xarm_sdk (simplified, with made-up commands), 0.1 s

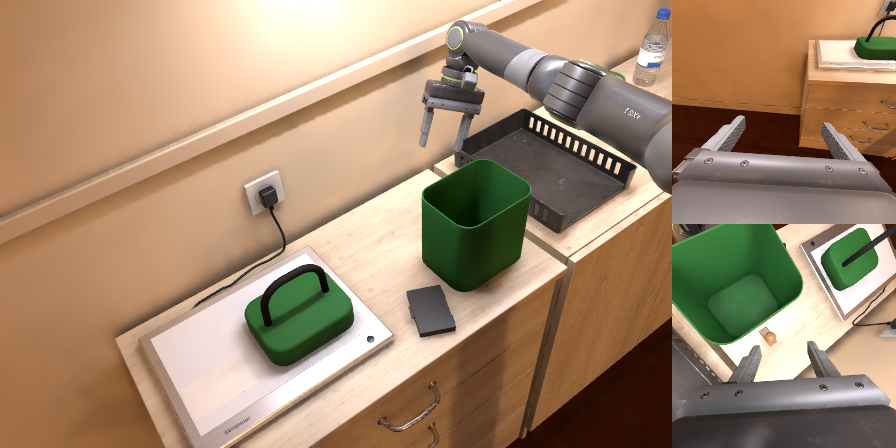R 432 -706 231, 21 37 -91, 92 23 31, 66. L 557 294 162, 70 -51 -50, -63 -76 -11, 110. Camera 386 275 940, 21 -70 -68, -98 -19 -11
right.set_servo_cartesian([431.9, -705.7, 231.3, 161.3, -17.2, 109.7])
right.set_gripper_position(510)
left.set_servo_cartesian([556.6, 294.3, 161.7, -167.1, -59.2, -50.9])
left.set_gripper_position(850)

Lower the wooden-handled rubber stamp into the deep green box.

right.set_servo_cartesian([431.5, -706.6, 220.9, 161.3, -17.2, 109.7])
left.set_servo_cartesian([556.8, 294.4, 162.5, -167.0, -59.3, -50.9])
